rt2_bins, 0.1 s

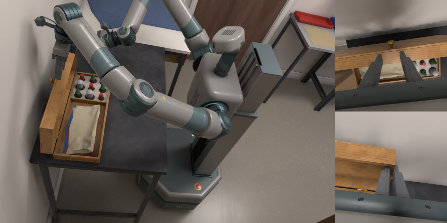R 722 -103 176, 87 0 -49, 0 -100 0, 8. L 731 135 261, 17 0 -99, 0 -100 0, 45. Base. Camera 510 915 1054, -19 -62 -76, -97 2 23

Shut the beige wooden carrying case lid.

0 127 128 128 128 126 128 244 130 128 128 128 128 128 166 128 128 128
